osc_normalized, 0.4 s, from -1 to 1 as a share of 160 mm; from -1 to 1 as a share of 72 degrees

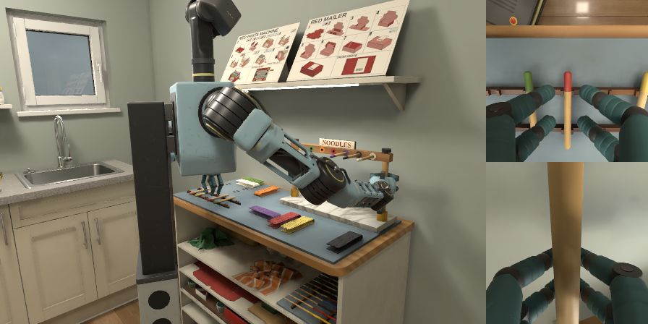R 703 48 1060, 69 72 0, -72 69 0, 5, tips 19 -10 131, 19 11 131, -19 10 131, -19 -10 131. L 145 501 944, 1 -1 -100, -43 90 -1, 23, tips 19 20 131, 19 -20 131, -19 -20 131, -19 19 131. Base. Camera -85 -911 1368, 25 95 -20, 96 -26 -2

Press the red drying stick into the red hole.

[0.000, 0.000, 0.000, 0.000, 0.000, 0.000, 0.92, 0.000, 0.000, 0.000, 0.000, 0.000, 0.000, 0.000, 0.000, 0.000, 0.000, 0.000, 0.000, -0.003, 0.003, -0.029, 0.000, 0.000, 0.000, 0.58, 0.000, 0.000, 0.000, 0.000, 0.000, 0.000, 0.000, 0.000, 0.000, 0.000, 0.000, 0.000, 0.000, 0.000, 0.000]
